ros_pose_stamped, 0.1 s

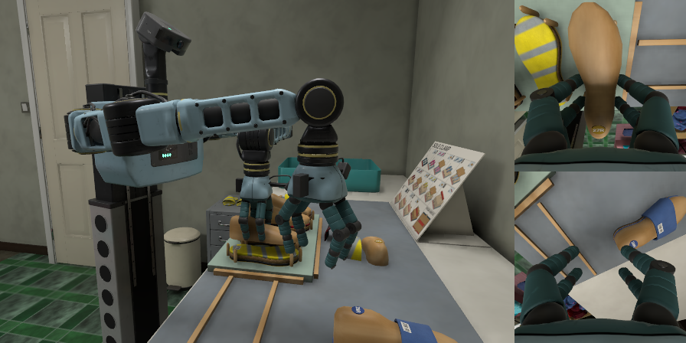R 630 -251 163, 1 0 -100, 97 -25 1, 56, tips 19 -36 131, 19 36 131, -19 36 131, -19 -36 131. L 432 -80 101, 0 0 -100, 25 -97 0, 40, tips 19 28 131, 19 -29 131, -19 -28 131, -19 27 131. Base. Camera 774 -707 366, -47 87 -17, 88 48 0
right_pose: {position: {x: 0.6299, y: -0.2513, z: 0.1628}, orientation: {x: 0.789, y: 0.614, z: 0.004, w: 0.002}}
right_gripper: {position: 0.0558}
right_thumb: {thumb_x: 0.0187, thumb_y: -0.0361, thumb_z: 0.1310}
right_index: {index_x: 0.0186, index_y: 0.0358, index_z: 0.1313}
right_middle: {middle_x: -0.0186, middle_y: 0.0363, middle_z: 0.1312}
right_ring: {ring_x: -0.0186, ring_y: -0.0361, ring_z: 0.1312}
left_pose: {position: {x: 0.4318, y: -0.0804, z: 0.1010}, orientation: {x: -0.992, y: -0.124, z: 0.000, w: 0.001}}
left_gripper: {position: 0.0403}
left_thumb: {thumb_x: 0.0186, thumb_y: 0.0279, thumb_z: 0.1306}
left_index: {index_x: 0.0186, index_y: -0.0285, index_z: 0.1310}
left_middle: {middle_x: -0.0186, middle_y: -0.0283, middle_z: 0.1311}
left_ring: {ring_x: -0.0186, ring_y: 0.0268, ring_z: 0.1308}
base: {forward: 0.0000, left: 0.0000, turn_left: 0.000}

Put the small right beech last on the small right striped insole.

right_pose: {position: {x: 0.6298, y: -0.2513, z: 0.1629}, orientation: {x: 0.789, y: 0.614, z: 0.004, w: 0.002}}
right_gripper: {position: 0.0561}
right_thumb: {thumb_x: 0.0188, thumb_y: -0.0360, thumb_z: 0.1311}
right_index: {index_x: 0.0186, index_y: 0.0369, index_z: 0.1311}
right_middle: {middle_x: -0.0186, middle_y: 0.0367, middle_z: 0.1312}
right_ring: {ring_x: -0.0186, ring_y: -0.0368, ring_z: 0.1312}
left_pose: {position: {x: 0.4289, y: -0.0803, z: 0.0854}, orientation: {x: -0.993, y: -0.120, z: 0.000, w: 0.001}}
left_gripper: {position: 0.0259}
left_thumb: {thumb_x: 0.0186, thumb_y: 0.0077, thumb_z: 0.1242}
left_index: {index_x: 0.0186, index_y: 0.0046, index_z: 0.1184}
left_middle: {middle_x: -0.0186, middle_y: 0.0039, middle_z: 0.1184}
left_ring: {ring_x: -0.0186, ring_y: -0.0033, ring_z: 0.1192}
base: {forward: 0.0000, left: -0.0002, turn_left: -0.001}
